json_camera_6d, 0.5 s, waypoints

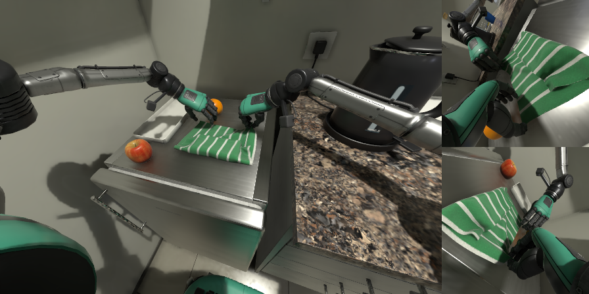R 100 -80 529, 9 41 91, -97 -19 18, 0, tips 15 31 124, 21 45 124, 4 46 125, -12 47 122, -28 49 109. L -70 -110 597, 21 43 88, -93 -20 32, 58, tips 15 -10 125, 21 -83 126, 4 -83 126, -13 -84 122, -27 -85 109. Base. Camera 1211, -7 -71 -70
{"right": {"position": [0.100, -0.080, 0.529], "rotation": [-0.242, 0.895, -0.376, -0.966, -0.187, 0.177], "gripper": 0.000, "thumb": [0.015, 0.031, 0.124], "index": [0.021, 0.045, 0.124], "middle": [0.004, 0.046, 0.125], "ring": [-0.012, 0.047, 0.122], "little": [-0.028, 0.049, 0.109]}, "left": {"position": [-0.070, -0.110, 0.597], "rotation": [-0.309, 0.881, -0.359, -0.928, -0.197, 0.316], "gripper": 0.058, "thumb": [0.015, -0.010, 0.125], "index": [0.021, -0.083, 0.126], "middle": [0.004, -0.083, 0.126], "ring": [-0.013, -0.084, 0.122], "little": [-0.027, -0.085, 0.109]}, "base": [0.000, 0.000, 0.000]}

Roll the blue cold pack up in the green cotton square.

{"right": {"position": [0.100, -0.080, 0.529], "rotation": [-0.242, 0.895, -0.376, -0.966, -0.187, 0.177], "gripper": 0.000, "thumb": [0.015, 0.032, 0.123], "index": [0.021, 0.044, 0.123], "middle": [0.004, 0.044, 0.124], "ring": [-0.012, 0.047, 0.122], "little": [-0.028, 0.049, 0.109]}, "left": {"position": [-0.069, -0.100, 0.606], "rotation": [-0.309, 0.881, -0.359, -0.928, -0.197, 0.316], "gripper": 0.058, "thumb": [0.015, -0.010, 0.124], "index": [0.022, -0.084, 0.125], "middle": [0.004, -0.084, 0.126], "ring": [-0.013, -0.084, 0.121], "little": [-0.027, -0.086, 0.109]}, "base": [0.000, 0.000, 0.000]}
